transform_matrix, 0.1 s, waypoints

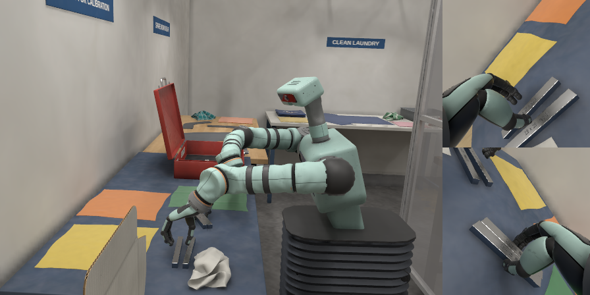R 517 240 13, 0 0 -100, 92 39 0, 27, tips 13 23 103, 17 61 105, 4 64 104. L 550 477 39, 0 0 -100, -100 0 0, 30, tips 12 -18 105, 18 -61 105, 4 -61 105. Base. Camera 401 1452 528, 5 -97 -23, -100 -6 4
right matrix: -0.388 0.921 -0.002 0.517 0.921 0.388 0.003 0.240 0.004 -0.001 -1.000 0.013; gripper: 0.027; thumb: 0.013 0.023 0.103; index: 0.017 0.061 0.105; middle: 0.004 0.064 0.104
left matrix: 0.000 -1.000 -0.002 0.550 -1.000 0.000 -0.001 0.477 0.001 0.002 -1.000 0.039; gripper: 0.030; thumb: 0.012 -0.018 0.105; index: 0.018 -0.061 0.105; middle: 0.004 -0.061 0.105
base: 0.000 0.000 0.000

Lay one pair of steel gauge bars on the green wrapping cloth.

right matrix: -0.379 0.926 -0.002 0.517 0.926 0.379 0.003 0.239 0.004 -0.001 -1.000 0.014; gripper: 0.010; thumb: 0.015 0.041 0.096; index: 0.017 0.048 0.101; middle: 0.004 0.059 0.103
left matrix: -0.013 -1.000 0.002 0.548 -1.000 0.013 0.001 0.476 -0.001 -0.002 -1.000 0.041; gripper: 0.032; thumb: 0.012 -0.015 0.105; index: 0.018 -0.063 0.105; middle: 0.004 -0.063 0.105
